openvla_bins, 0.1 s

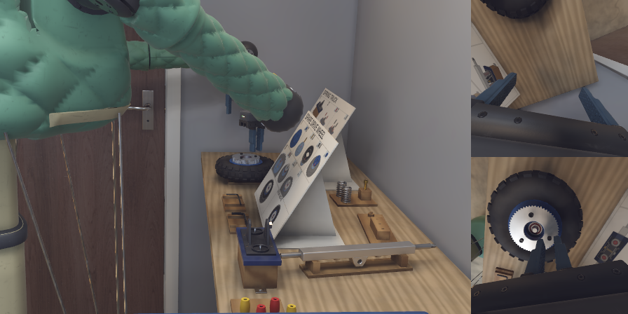R 66 -31 2075, -3 97 25, 80 -12 59, 17. L 28 -158 2280, -3 97 25, -85 -16 50, 110. Base. Camera 591, 3 -97 -25

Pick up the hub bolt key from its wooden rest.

128 121 126 128 128 128 38 128 128 128 128 128 128 255 128 128 128
